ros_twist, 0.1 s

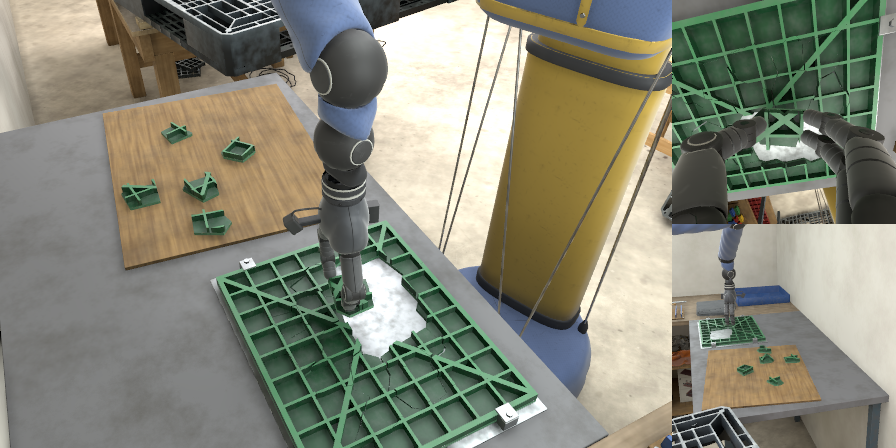R 744 7 88, -1 0 -100, -57 -82 1, 46, tips 0 -35 176, 15 34 178, -15 34 178. Base. Camera 1216 430 754, -55 -52 -65, -68 73 0

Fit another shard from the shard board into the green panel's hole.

twist: {linear: {x: 0.000, y: 0.124, z: -0.039}, angular: {x: 0.01, y: -0.01, z: 0.46}}
gripper: {position: 0.031}
thumb: {thumb_x: 0.000, thumb_y: 0.000, thumb_z: 0.000}
index: {index_x: 0.000, index_y: 0.000, index_z: 0.000}
middle: {middle_x: 0.000, middle_y: 0.000, middle_z: 0.000}
cmd_vel: {linear: {x: 0.000, y: 0.000}, angular: {z: 0.00}}
